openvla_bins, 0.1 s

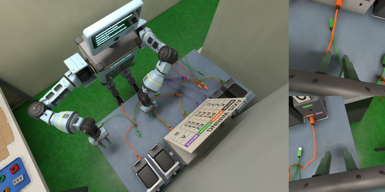R -241 314 1024, 38 71 60, -76 61 -23, 31. L 69 141 1198, 38 71 59, -76 61 -23, 31. Base. Camera 1198, -7 -43 -90

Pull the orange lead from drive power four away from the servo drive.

128 128 128 128 128 128 73 130 130 128 130 123 123 45 128 128 128
